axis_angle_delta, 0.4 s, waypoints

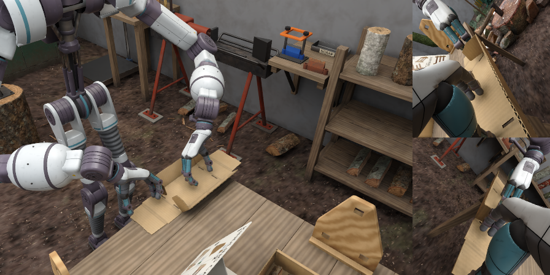R 523 -168 840, 30 -4 -95, 4 100 -3, 88, tips 21 4 153, 30 112 155, 6 112 155. L 575 77 825, 43 -3 -90, 0 100 -3, 80, tips 22 -8 153, 30 -107 154, 5 -108 155. Base. Camera 1210 -672 1772, -50 61 -62, 77 64 1

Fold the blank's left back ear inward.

right position: 0.1 6.1 -0.6; rotation: 0.05 1.00 -0.08 5.9; gripper: 8.9; thumb: 0.0 0.0 0.0; index: 0.0 0.0 0.0; middle: 0.0 0.1 0.0
left position: 0.2 0.0 -1.4; rotation: 0.87 0.42 0.26 0.8; gripper: 8.3; thumb: 0.2 -0.2 0.0; index: 0.2 -0.7 0.0; middle: 0.0 0.0 0.0
base: 0.0 0.0 0.0
